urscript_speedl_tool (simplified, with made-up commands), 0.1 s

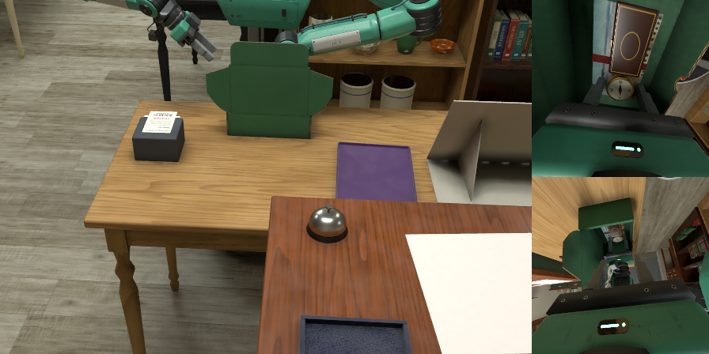R -153 746 1646, 71 71 -5, 6 1 100, 49. L 63 923 1612, 0 100 0, 8 0 100, 58. Base. Camera 954, 0 58 81, 100 0 0

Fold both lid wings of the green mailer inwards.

right: speedl(in_tool([0.000, 0.000, 0.000, 0.00, 0.00, 0.00]), a=5)
right: rq_move(142)
left: speedl(in_tool([0.000, 0.004, -0.231, 0.00, 0.00, 0.00]), a=5)
left: rq_move(120)
set_base([0.000, 0.000, 0.00])
